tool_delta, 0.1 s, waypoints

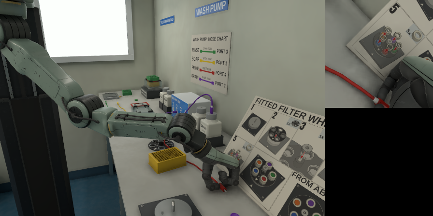R 186 460 606, 9 99 -14, 95 -4 30, 0, tips 22 42 128, 25 69 129, 8 53 81, -14 49 73. Base. Camera 458, 0 29 96, 100 1 0

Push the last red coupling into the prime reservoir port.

R500499453501500501500t501503499i500496498m500501496r500502495 B500500500
